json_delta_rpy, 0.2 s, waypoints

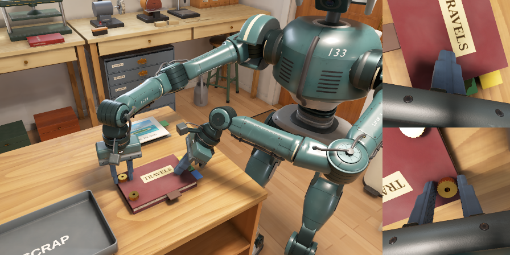R 608 -280 40, 0 -1 -100, 88 -47 0, 31. L 482 -182 41, 42 -39 -82, -69 -72 -1, 0. Base. Camera 955 269 617, -63 -54 -55, -66 75 1

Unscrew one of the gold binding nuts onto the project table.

{"right": {"position": {"x": 0.6, "y": -0.8, "z": 0.0}, "rotation": {"roll": 0.1, "pitch": 0.0, "yaw": 0.0}, "grip": 0.12}, "left": {"position": {"x": -0.7, "y": -0.6, "z": -3.9}, "rotation": {"roll": 0.2, "pitch": 0.4, "yaw": -0.1}}, "base": {"forward": -0.1, "left": 0.2, "turn_left": 0.0}}
